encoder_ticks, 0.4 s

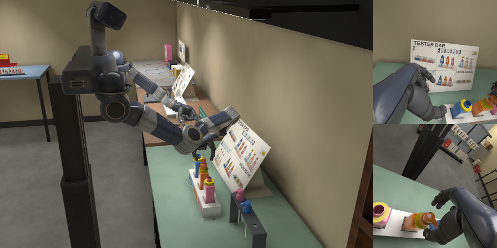R joints -3 61 -57 43 79 -109 -119, 457 4 1057, 0 0 -100, -95 31 0, 53, tips 15 12 124, 23 81 125, 7 81 125, -10 40 66, -21 39 59. L joints 88 91 -127 105 1 13 132, 443 268 1128, 13 -73 -67, -99 -17 0, 37, tips 15 -11 124, 15 -83 125, 6 -43 74, -10 -41 66, -22 -39 59. Torso joints 792. Base. Camera 126 -1352 1797, 17 91 -38, 98 -18 -1
2018,2744,1403,2541,2944,812,693,53,15,12,124,23,81,125,7,81,125,-10,40,66,-21,39,59,3047,3081,607,3240,2058,2193,3554,37,15,-11,124,15,-83,125,6,-43,74,-10,-41,66,-22,-39,59,792,0,0,2048

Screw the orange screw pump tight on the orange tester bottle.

2017,2747,1387,2532,2956,822,688,52,15,15,124,23,79,125,7,79,125,-10,40,66,-21,39,58,3046,3081,607,3239,2058,2194,3555,38,15,-10,124,15,-84,125,6,-43,73,-10,-41,65,-22,-39,59,792,0,0,2048
